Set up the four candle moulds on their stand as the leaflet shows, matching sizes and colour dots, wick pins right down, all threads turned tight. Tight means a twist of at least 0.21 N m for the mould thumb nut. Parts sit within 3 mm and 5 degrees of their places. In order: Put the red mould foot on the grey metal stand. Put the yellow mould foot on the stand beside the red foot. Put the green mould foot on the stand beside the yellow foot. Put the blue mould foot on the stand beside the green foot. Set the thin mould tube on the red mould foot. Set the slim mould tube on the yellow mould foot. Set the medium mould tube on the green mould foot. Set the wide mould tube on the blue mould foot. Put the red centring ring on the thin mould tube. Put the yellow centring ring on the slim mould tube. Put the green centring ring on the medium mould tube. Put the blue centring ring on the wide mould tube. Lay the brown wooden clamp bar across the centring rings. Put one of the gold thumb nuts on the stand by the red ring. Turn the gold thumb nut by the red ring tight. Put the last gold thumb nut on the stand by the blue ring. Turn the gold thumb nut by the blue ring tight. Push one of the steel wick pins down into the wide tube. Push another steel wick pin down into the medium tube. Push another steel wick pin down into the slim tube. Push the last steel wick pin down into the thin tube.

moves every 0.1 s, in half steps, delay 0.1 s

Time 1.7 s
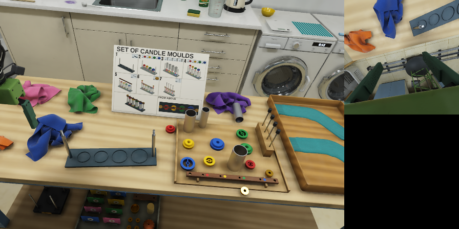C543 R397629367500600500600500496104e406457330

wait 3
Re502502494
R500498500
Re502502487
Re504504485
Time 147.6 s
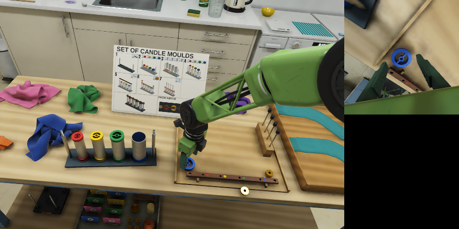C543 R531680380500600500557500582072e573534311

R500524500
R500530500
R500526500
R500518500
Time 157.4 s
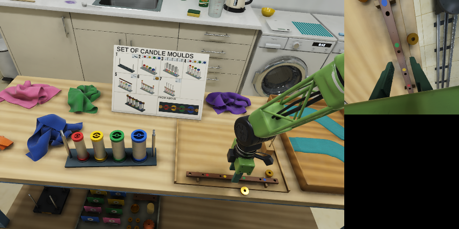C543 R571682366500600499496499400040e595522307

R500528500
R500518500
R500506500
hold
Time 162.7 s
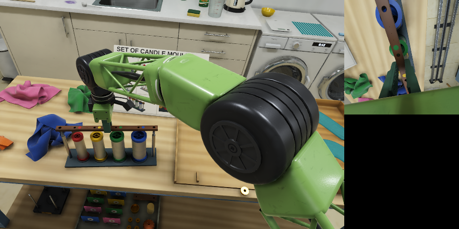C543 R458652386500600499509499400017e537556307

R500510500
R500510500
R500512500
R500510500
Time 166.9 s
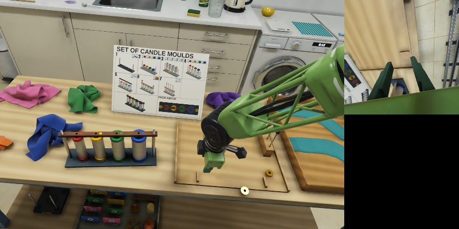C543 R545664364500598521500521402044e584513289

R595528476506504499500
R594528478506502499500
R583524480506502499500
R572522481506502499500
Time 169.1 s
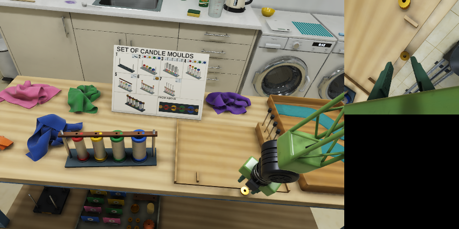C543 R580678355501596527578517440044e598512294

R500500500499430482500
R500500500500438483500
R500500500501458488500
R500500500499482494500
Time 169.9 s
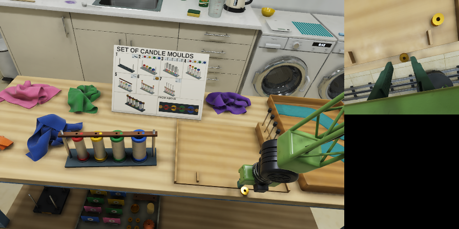C543 R579678355501596527600500497044e598512294

R504518501497500500500
R504530501493502500500
R506540502490500500500
R505540504493500500500
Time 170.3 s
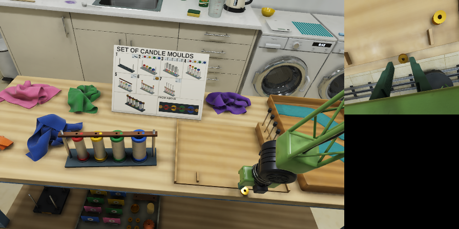C543 R580682356501597525600500496039e598515298

R502534504496500499500
R500524503
R502516504
R502508501
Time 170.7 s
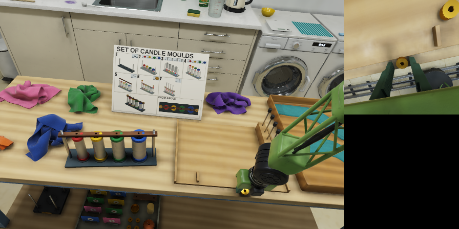C543 R581690356501598521600500497039e596520305

hold
hold
hold
R499500502500500500477
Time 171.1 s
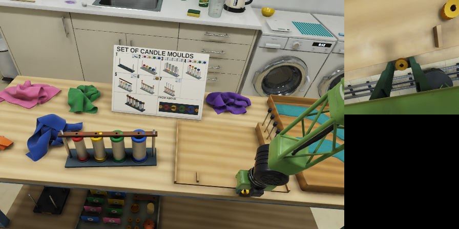C543 R581691357501598521600500497039e596521306

hold
hold
hold
hold
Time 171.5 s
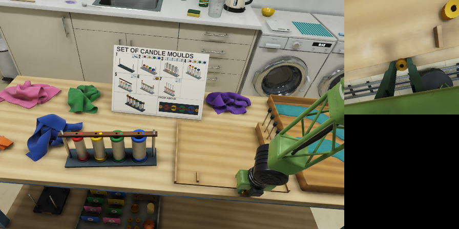C543 R581691357501598521600500497027e596521306

hold
R500486500
R498472499
R489462502500498500500
R476458505498496499500
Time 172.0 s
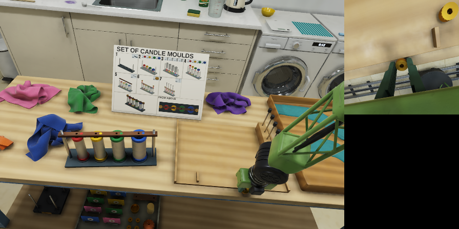C543 R581688357501598521600500497026e597518303

R469454504498496499500
R448456509496492499500
R420462517494486498500
R403464520494484498500
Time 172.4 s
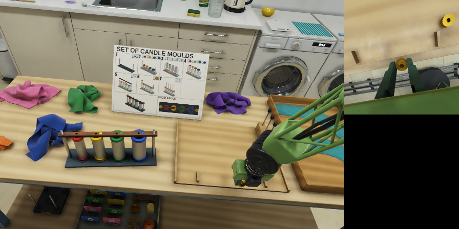C543 R573678358501598519600499501026e595514296

R401464518494484498500
R404464518496484499500
R401464518496484499500
R403464520494482498500
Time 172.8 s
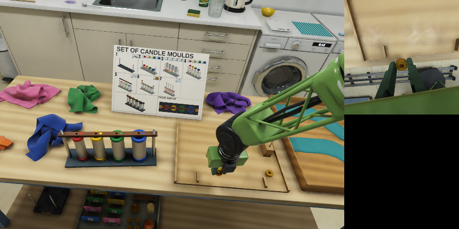C543 R551670362501599515599497513026e586515293

R403466520494482498500
R403466520496484499500
R403464520496484499500
R403464520494484501500
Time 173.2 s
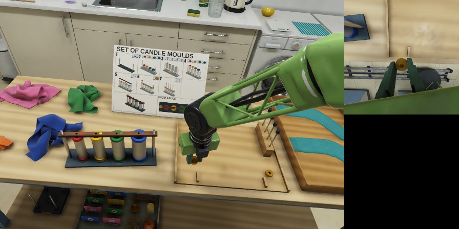C543 R529662367501599510596496526026e577518292

R401466518494484501500
R403464520496484499500
R401466518496484499500
R404466518494484501500
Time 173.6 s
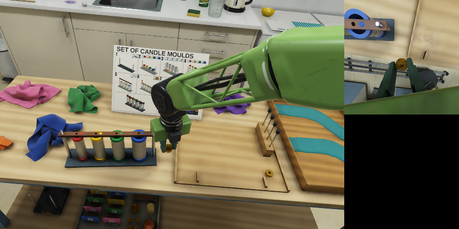C543 R507653371501600506592497538026e567524294

R404464518494482501500
R408466519494484501500
R414470515494486501500
R436478512497490500500
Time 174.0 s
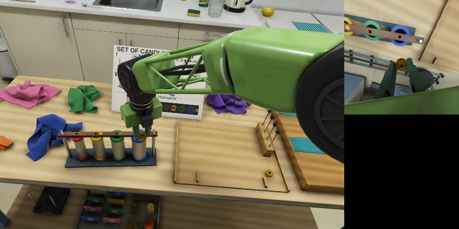C543 R486645375500600502587499550026e556532297

R461486508499494502500
R482492504499496502500
hold
hold
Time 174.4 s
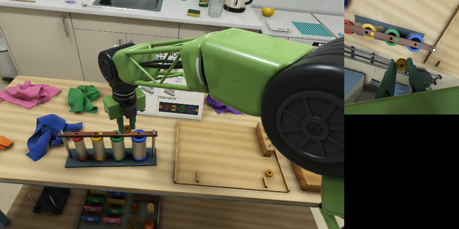C543 R476642377500600500583500555026e550538299

R500500500
hold
B504505502
B509514506
B512520509
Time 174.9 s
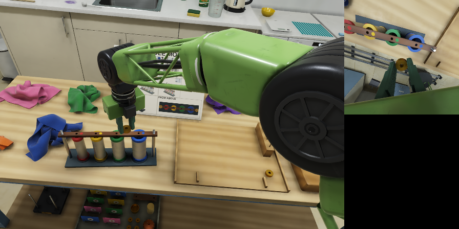C543 R475642377500600500583501555026e549538299

B510515507
hold
hold
hold
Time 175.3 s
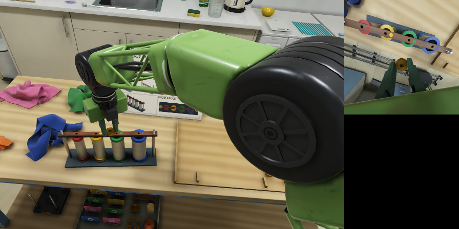C543 R464642374500600500582500557026e540538297

hold
hold
hold
R490500503500498500500
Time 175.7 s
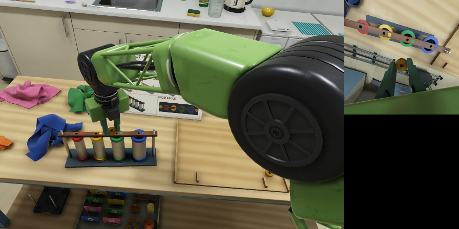C543 R465642374500600500582500557026e541538297

R476500505500496500500
R457498508500492500500
R437496510500490500500
R422498514500488500500
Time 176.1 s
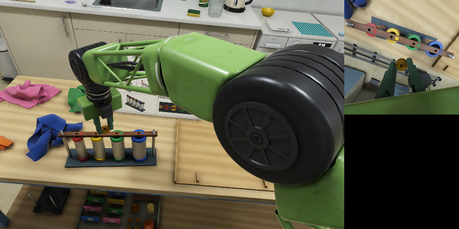C543 R458641375500600500580500560026e537541298

R412500517500486500500
R408496516502484501500
R410498517502484501500
R414500515502486501500
